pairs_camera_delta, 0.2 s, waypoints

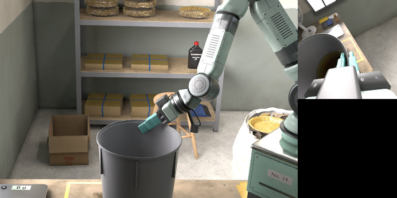R -13 85 1430, -78 53 34, 22 -28 94, 14. Camera 865, 4 -93 -38

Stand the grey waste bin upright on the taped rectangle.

position x=+3 y=-3 z=-11 rotation rx=+2.6 ry=-1.0 rz=+0.2 grip=-14
